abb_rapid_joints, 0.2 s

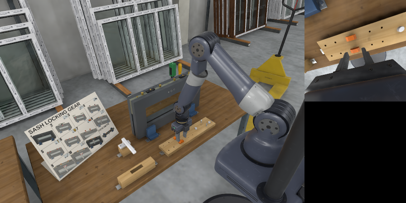R joints -12 61 99 0 21 11, 446 81 800, 0 0 -100, 0 -100 0, 41. Torso joints 588. Base. Camera -145 659 1629, 68 -46 -57, -59 -81 -6
MoveAbsJ [-11.7,60.5,98.5,0.2,21.1,11.4], vmax, fine, tool0;
g_MoveTo 41.3;
Set_torso [587.9];
Set_base [0.0,0.0,0.0];

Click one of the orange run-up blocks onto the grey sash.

MoveAbsJ [-11.7,61.7,98.1,0.2,20.4,11.2], vmax, fine, tool0;
Set_base [0.1,-0.2,0.0];
